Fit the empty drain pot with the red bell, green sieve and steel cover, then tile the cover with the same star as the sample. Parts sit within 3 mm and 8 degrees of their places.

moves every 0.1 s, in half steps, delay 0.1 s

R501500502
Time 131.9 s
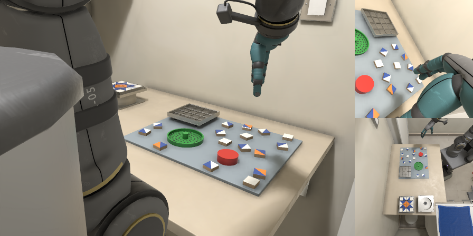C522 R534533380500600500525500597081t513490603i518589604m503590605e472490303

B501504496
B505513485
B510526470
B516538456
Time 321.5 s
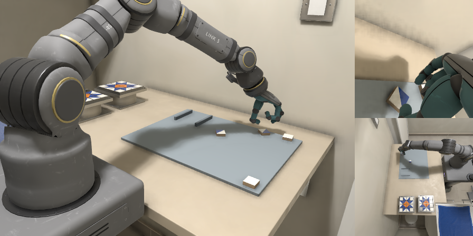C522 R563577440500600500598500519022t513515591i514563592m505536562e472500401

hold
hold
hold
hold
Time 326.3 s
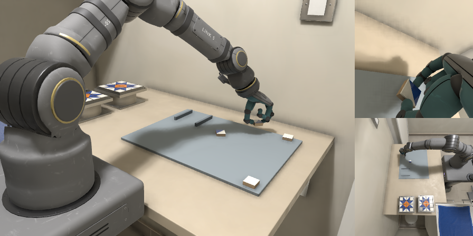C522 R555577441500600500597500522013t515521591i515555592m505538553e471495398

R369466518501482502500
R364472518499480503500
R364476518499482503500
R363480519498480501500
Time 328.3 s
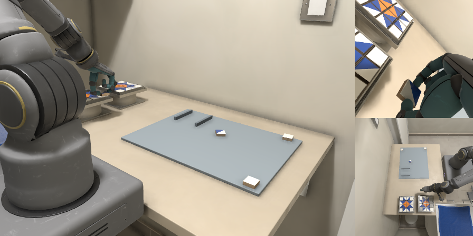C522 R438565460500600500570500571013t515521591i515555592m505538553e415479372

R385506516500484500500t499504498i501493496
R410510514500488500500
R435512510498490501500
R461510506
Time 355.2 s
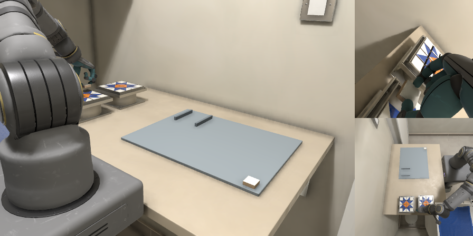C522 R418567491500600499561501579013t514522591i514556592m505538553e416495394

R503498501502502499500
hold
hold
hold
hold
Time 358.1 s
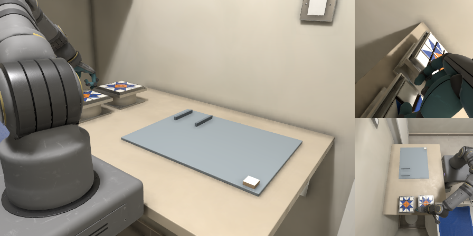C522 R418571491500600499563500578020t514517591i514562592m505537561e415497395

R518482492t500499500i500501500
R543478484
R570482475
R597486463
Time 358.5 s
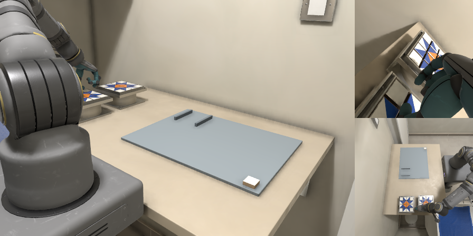C522 R422569489500600500562500578021t514516591i514562592m505537562e416495394

R615490454
R625492447
R630494443
R631494440
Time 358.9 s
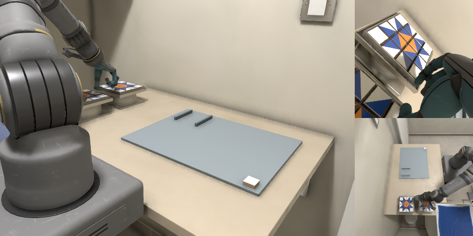C522 R441567481500600500562500578021t514516591i514563592m505537562e422486389

R630496439500500500500
R630498437
R628498433
R627498431
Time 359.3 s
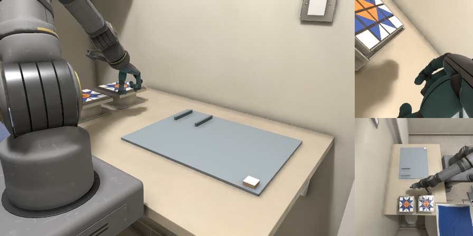C522 R462567471500600500562500578021t514516591i514563592m505537562e431479384

R624498428
R623500426
R620502424
R617502418
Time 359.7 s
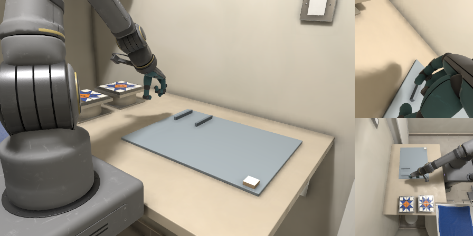C522 R483566458500600500562500578021t514516591i514563592m505537562e442474379

R616502414
R611502412
R608502411
R602504407
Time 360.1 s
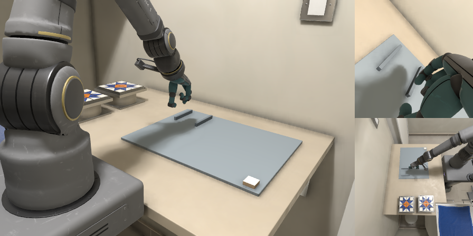C522 R502567444500600500562500578021t514516591i514563592m505537562e453471372

R597504405500500500500e554494449
R593506400e547496447
R590506395e544500445
R586508385e540502440
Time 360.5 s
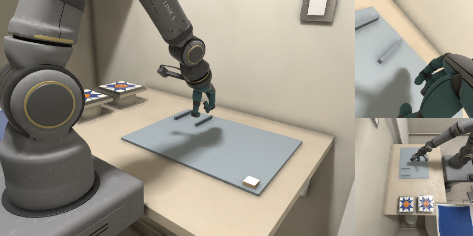C522 R517568428499600500562500578021t514516591i514563592m505537562e462470364

R581508379
R573510374
R565514371
R554518366
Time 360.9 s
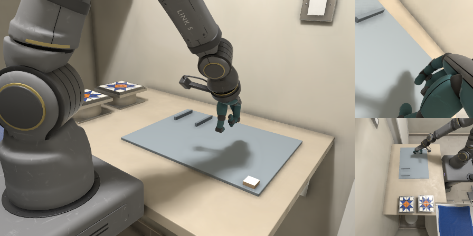C522 R530570408499600500562500578021t514516591i514563592m505537562e468470354

R543520365
R533522371
R521524385
R514528409
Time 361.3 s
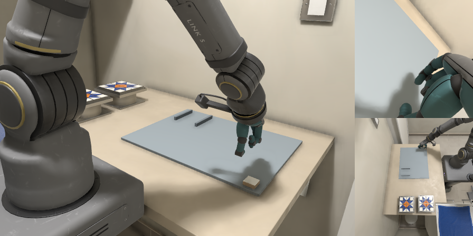C522 R537573386500600500562500578021t514516591i514563592m505537562e471471344

R509528438
R502524464
hold
hold
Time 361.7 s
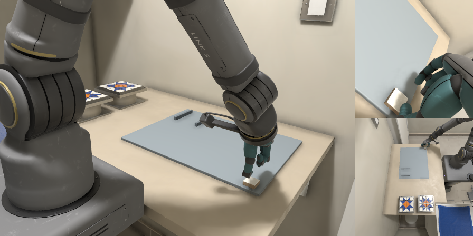C522 R538578375500600500562500578021t514516591i514563592m505537562e473473338

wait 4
R501500502
hold
hold
R501510502500498500500
R501518502
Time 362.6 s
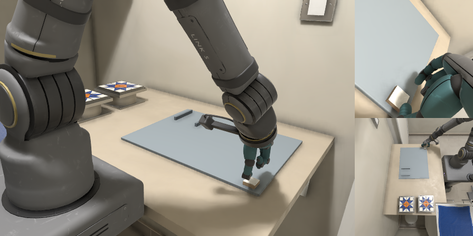C522 R538578375500600500562500578021t514516591i514563592m505537562e473473338

R501528502
R500530500
R500528500
R500522500
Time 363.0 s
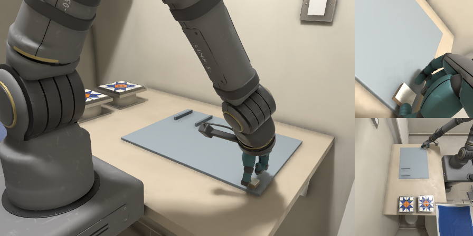C522 R537582375500600500561500579021t514516591i514563592m505537562e476475335

hold
R501506502
hold
Rt500503500i500497500
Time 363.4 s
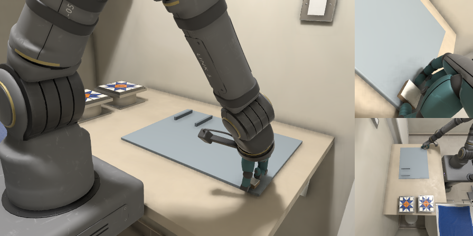C522 R537585375500600500562500579021t514516591i514563592m505537562e479477333

Rt501505500i501495500
Ri501494500
Ri501495500
Rt500502500i500495500
Rt499498499i500499499
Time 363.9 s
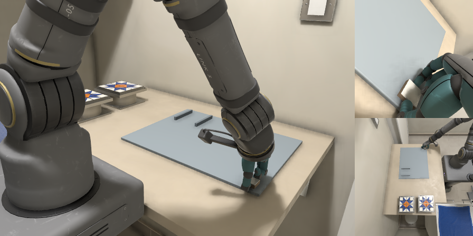C522 R537585375500600500562500579014t515520591i514557592m505537562e479477333

Rt499500499i500497498
Rt500503498i501495497m500500497
Rt501505499
hold
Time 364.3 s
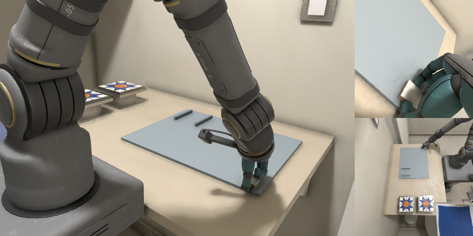C522 R537585375500600500562500579014t514520590i515555591m505537562e479477333

Rt500506498i501494498m500500497
Rt500506498
Ri501493498m500500497
hold
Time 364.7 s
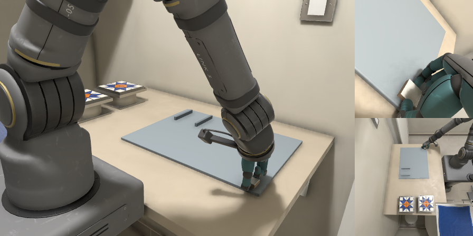C522 R537585375500600500562500579012t515521590i514556591m505537558e479477333

Rm500500497
R500492500
R501480502
R497466514m500501498
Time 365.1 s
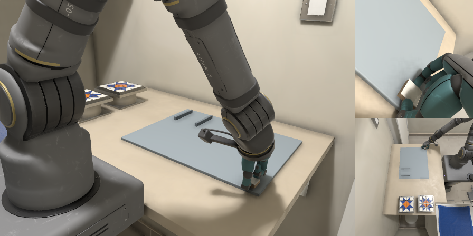C522 R537584375500600500562500579012t515522591i514556592m505537554e478477333

R494456537
R489452567
R481454595
R470458615
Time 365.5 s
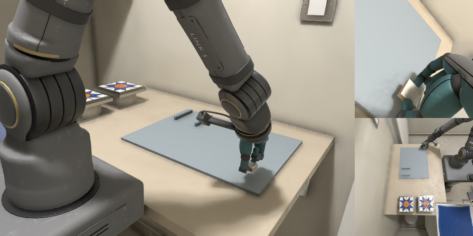C522 R536577382500600500562500579013t515522591i514556592m505538553e474473339

R461464625
R451470627
R444474624
R437478618
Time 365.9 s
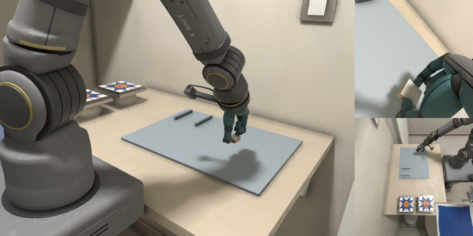C522 R530571402500600499562501579013t515522591i514556592m505538553e469470349

R428480613
R425482605
R420484594
R419486586
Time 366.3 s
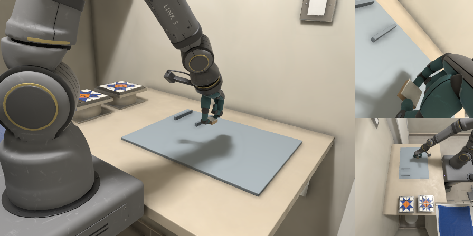C522 R518568421500600499562501579013t515522591i514556592m505538553e464469357

R413488578
R410490575e459498526
R403490569e458498520
R396490568e459500517
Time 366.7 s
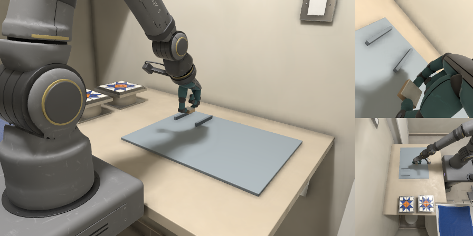C522 R504566434500600500561501579013t515522591i514556592m505538553e456468363

R386492565
R379494562
R374494555
R371494548
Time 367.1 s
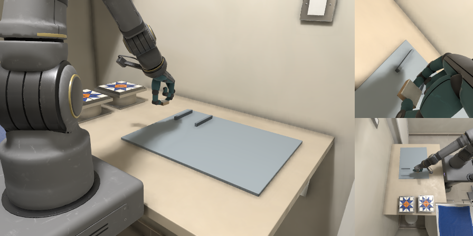C522 R485565445500600500561500579013t515522591i514556592m505538553e449468366

R368496543
R367498539
R365498535
R365500529
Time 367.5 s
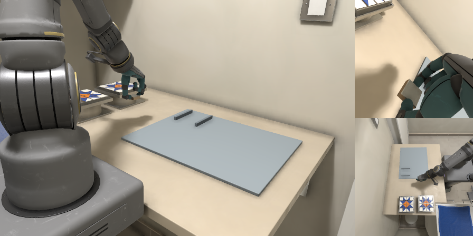C522 R460565454500600500562500579013t515522591i514556592m505538553e442469369

R365502524
R365504520
R373504517
R384506512
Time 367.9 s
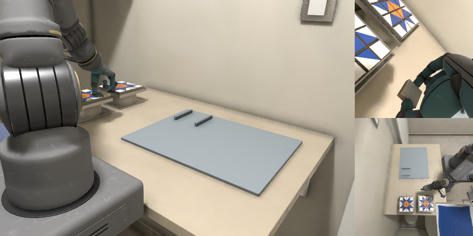C522 R440565457500600500562500579013t515522591i514556592m505538553e437471372

R404508508
R428510504
R453510502
hold
